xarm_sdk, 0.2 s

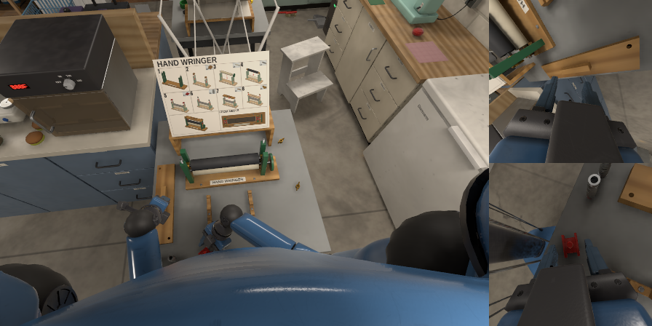R 217 119 35, -31 48 -82, 84 54 1, 54. L 369 262 154, 49 8 -87, -71 60 -35, 49. Base. Head -7 62. Camera 94 -8 930, 47 -6 -88, -12 -99 0
right.set_servo_cartesian([216.8, 119.3, 34.8, 179.6, -34.9, 123.1])
right.set_gripper_position(492)
left.set_servo_cartesian([368.9, 261.6, 154.1, -157.8, 20.7, -122.0])
left.set_gripper_position(446)
base.move(0.0, 0.0, 0.0)
head.move(-6.9, 61.7)

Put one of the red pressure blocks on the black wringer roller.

right.set_servo_cartesian([213.4, 123.8, 25.6, 179.6, -34.9, 123.0])
left.set_servo_cartesian([369.0, 261.6, 154.0, -157.8, 20.7, -122.0])
base.move(-0.2, -0.1, 0.0)
